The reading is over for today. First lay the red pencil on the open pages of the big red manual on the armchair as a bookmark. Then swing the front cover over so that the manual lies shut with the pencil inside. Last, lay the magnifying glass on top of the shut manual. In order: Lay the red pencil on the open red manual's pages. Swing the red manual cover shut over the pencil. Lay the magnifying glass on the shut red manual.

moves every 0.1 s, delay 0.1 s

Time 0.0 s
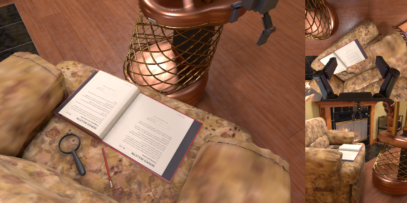C556 R568611381500600500553500415096e549534435

hold
R490506499500496500500
R473514496500489500500
R460521495500484500500
R456523494500483500460
R454523494500482500460
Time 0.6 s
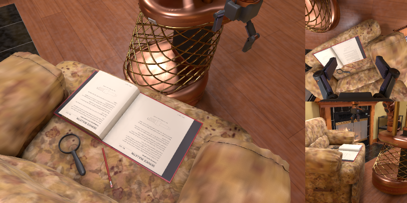C556 R556618379500600500567500425096e544535434

R453523494500482500460
R454523493499482500460
R454524494499481501460
R454524494500481501460
R454523493500482501460
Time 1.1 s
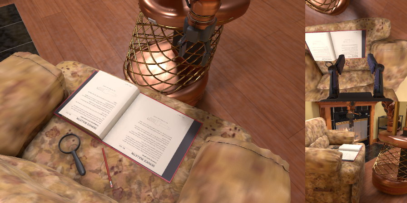C556 R531631375501600500588500452056e527539428

R454524493499482501460
R454523493499482500460
R453523493499482500467
R453523493499482501500
R454523493499481501500
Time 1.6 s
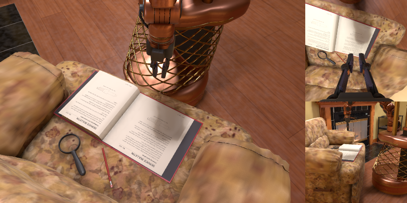C556 R507644371501600500599499484010e510547422

R454524493499481501500
R453524493499482501500
R453523493499482501500
R454524493500482501500
R454524493500482501500
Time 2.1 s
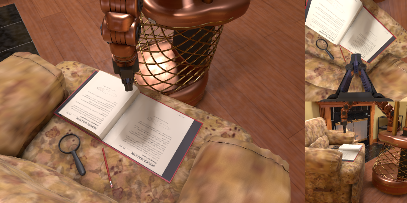C556 R482657367501600501598499518000e493559416

R454523493499482501500
R453525494499481500500
R454524493499481500500
R454525493499482501500
R454526492498482502500e479535491
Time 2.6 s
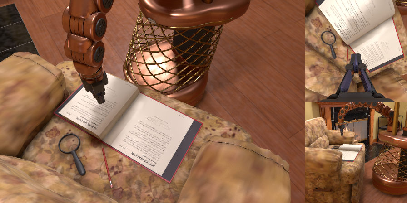C556 R458670363501600501586498550000e478574410

R456529493499482501500
R459531493499482501500
R462536494499482501500
R469541495499481501500
R475545496498481501500
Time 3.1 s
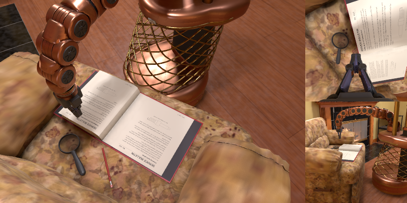C556 R436687360501600501565498576000e466596404

R484545497498486501500
R493543499499493501500
R498529498
R500513499
R501501499e503501501
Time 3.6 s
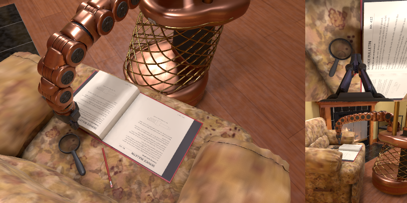C556 R430707359500600501551499586000e460617402

hold
hold
R501512501
R502525503
R502526504
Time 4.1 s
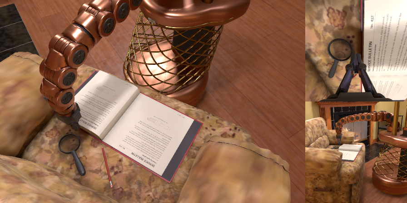C556 R431710359500600500551500586000e461619402

R502518504
R505509507
R508503509
R511500508
R516501508
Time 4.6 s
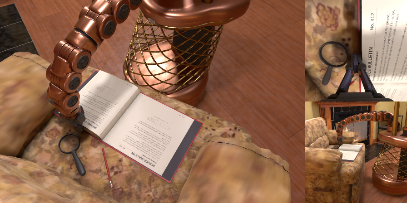C556 R432716361499600499551501586000e461621403

R517502506
R518502505
R518502505
R518501506
R517501505
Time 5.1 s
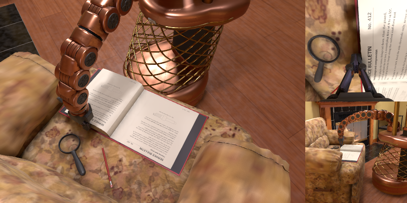C556 R440716364499600500551501586000e464616403

R515501504
R511502504
hold
hold
hold
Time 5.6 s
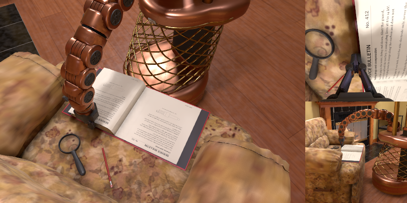C556 R444716365499600500551501586000e467613403

hold
R501489497500502499534
R500477492500505499500
R502476487499511498500e505491498
R506485484498516498500e510499496
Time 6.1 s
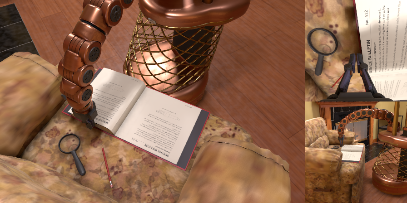C556 R444712363500600499553501584004e467610403

R509492483497518498500
R511495483497518498500
R511499483498517498500
R512499482498517498500
R511500481497518498500
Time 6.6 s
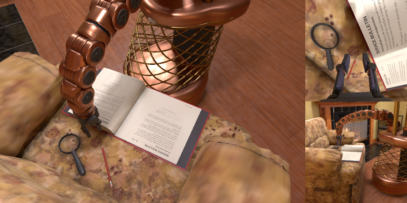C556 R449707353504600495579501562034e472611401

R511499482497518498500
R511500482497518499500
R512501481497516499500
R513505478498510499500
R513510477499505499500
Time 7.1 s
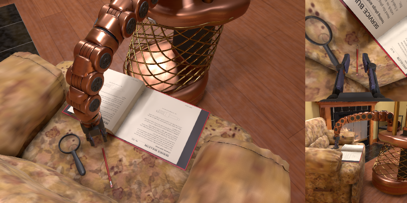C556 R456707343504599489594500534034e478616398

R509507483
R503504495
hold
R500500500
hold
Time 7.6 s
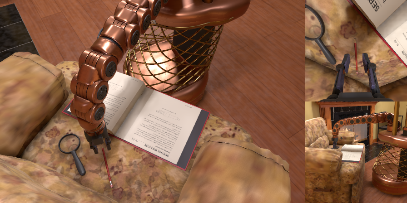C556 R459709338504599488595500532034e480624395

R500505500
R500516500500499500500
R500522501e497516500
R500521501e495512500
R499516502e494508500
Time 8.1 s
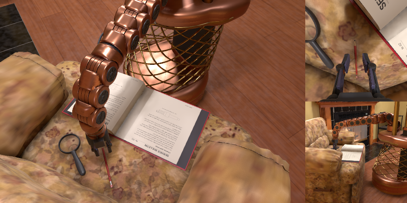C556 R459716338504599488594500533034e480629395

R500511501e496506500
R499505500e496503500
R499502500
hold
hold
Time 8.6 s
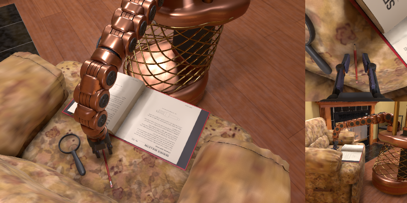C556 R459720338504599488594500533034e478632395

R499500500500500500466
hold
hold
hold
hold
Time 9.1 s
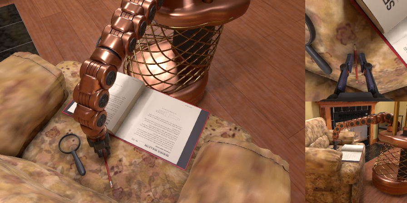C556 R459720338505599488594499533016e477632395

hold
hold
hold
hold
hold
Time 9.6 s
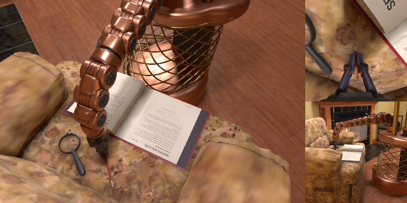C556 R459720338504599488594500533006e477632395

hold
hold
R500483501500504500500
R500467504500508500500
R500459510500513500500
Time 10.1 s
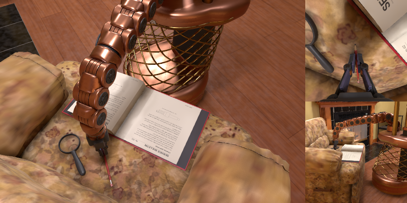C556 R458718338504599488595500531005e478629395

R501465517501517500500
R501474525501519500500e509461514
R502485532501519500500
R503494538502519500500
R503496539502519499500
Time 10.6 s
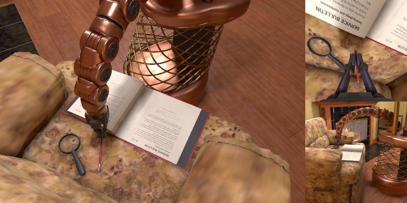C556 R458702351499599486600501497005e480605401

R503499539501520499500
R502500539501520499500
R503499539501520499500
R503500541501520499500
R504499540501519499500
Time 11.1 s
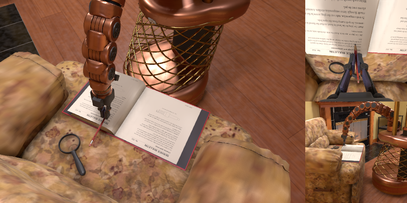C556 R459702371495599487593500462005e475594414

R503499540501519499500
R502498539501519499500
R501500540501520499500
R501500539500520499500
R502500540500520498500
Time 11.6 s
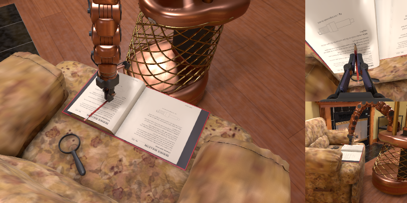C556 R461702392490599490574501432005e470586423

R502505539501519498500
R501510535501518499500
R501515527501514499500
R500515514500508500500
R500513506
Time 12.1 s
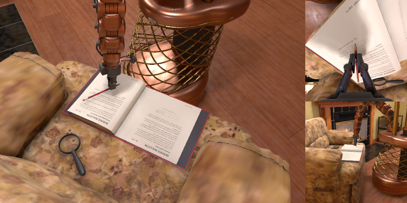C556 R461707409489599493550500414005e472585425

R500509502500501500500
R500505500
R500501500500500500524
hold
hold
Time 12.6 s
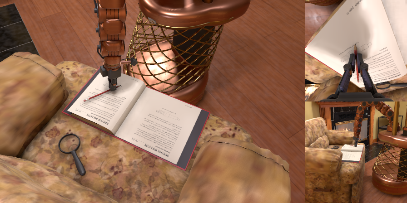C556 R461710410489599494549500413006e473589423

R500500499
hold
hold
hold
hold
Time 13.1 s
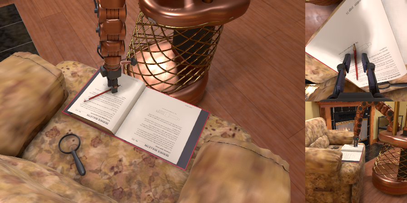C556 R461710409489599494549500413030e473589423

hold
R508485497500502500540
R519472493500505499540
R533476489500508499540
R544490486501511498540
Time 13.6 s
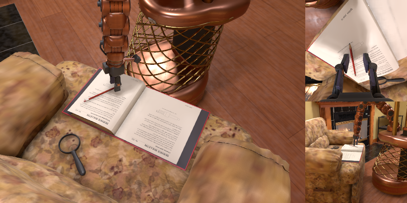C556 R466703407489599494544499410042e476583424

R550498483500512498540
R551501482500512498540
R551503482500512497533e537504486
R551503481500513497500e535504487
R551502482500513498500
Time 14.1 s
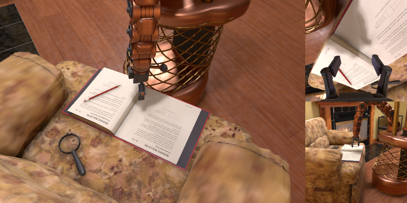C556 R493703399491600496524499403085e498581417

R551502481500512498500
R551503482500512497500
R551504483500512497500
R550503482499512498500
R550502481499512498500
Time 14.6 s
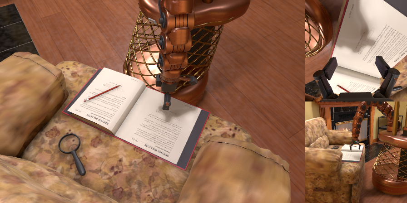C556 R517704390493600499503499400096e520584411

R550502482499512497500
R550503482499512497500
R550503482500512497500
R550505482500512498500
R548511481499512498500
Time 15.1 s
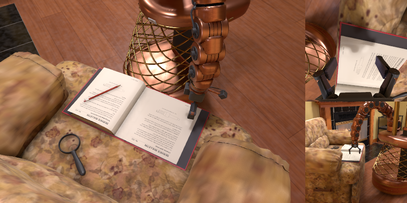C556 R547705380497600500478499402096e541588408

R543519481499512497500
R532528484499510497500
R522532484498507498500
R512529490
R505520492499501499500
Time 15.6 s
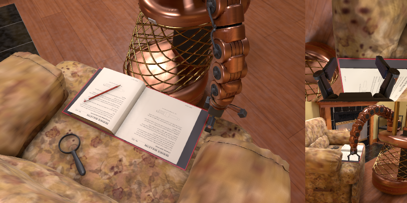C556 R566718372499600500461500408096e555603403

R500511498
hold
hold
R500500499
hold
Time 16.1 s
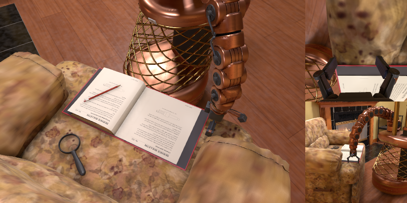C556 R566722371499600500461499408096e556608402

R499502500
R497505501
R496507501
R497506501
R496504502
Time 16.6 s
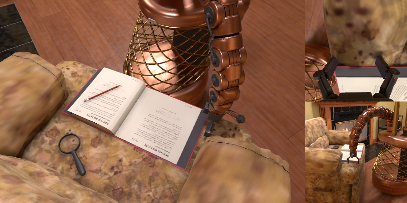C556 R565724371500600500461499408096e555610402

R494502504
R494500504
R496499503
R496497503
R496494502
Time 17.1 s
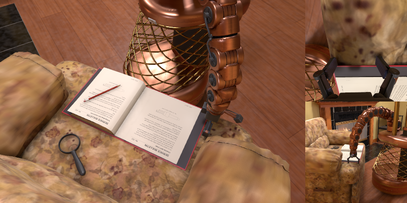C556 R564724371500600499460499408096e554610402

R497490501502499500500
R497488501503499499500
R496488501504498498500
R496488502506498498500
R496487502507498498500
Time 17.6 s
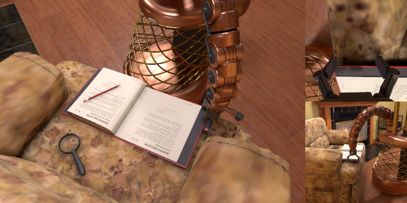C556 R563719372502600503460504409096e552606402

R496486503507498498500
R495484503506500498500
R494481504504503498500
R494479504503504498500
R495478503504504498500
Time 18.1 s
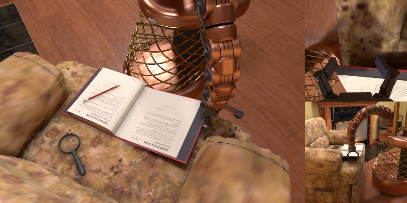C556 R562710373507599512457514411096e548601400

R496483503504504499500
R497492502
hold
R499500501501501500500
hold
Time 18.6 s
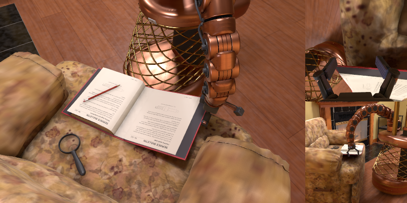C556 R561705373508598515455517413096e545596400

R498498501501500500500
R493487504502497499500
R488475506502493499500
R482467509502488500500
R478466510501484500500
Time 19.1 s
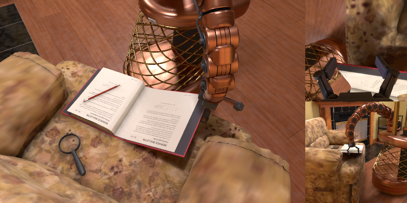C556 R558697375508598518462520409096e543592401

R474464511499482500500
R472464512498482501500
R468464513497483502500e481463519
R464463514497484501500e475463521
R461464517496486501500e471463525
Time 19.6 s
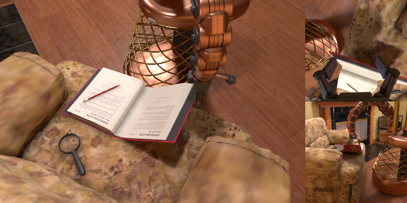C556 R544679381502599514493515401096e536573409

R459467518495489501500e469465527
R457470520495492501500
R456474521495496501500
R454478523495499501500
R453481523496500500500
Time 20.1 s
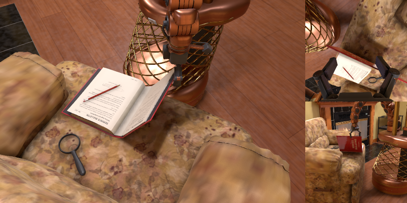C556 R521662391500600503509503400096e519554424

R452485524
R452487524500500500500
R451491524
R451495524
R452502525500498499500e457500523
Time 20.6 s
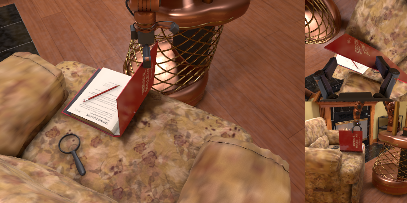C556 R498656402501600499509499400096e498545439

R453508525498495498500e451506525
R456512524496491496500
R461514523495488494500
R465517522493486492500
R468519521492486492500
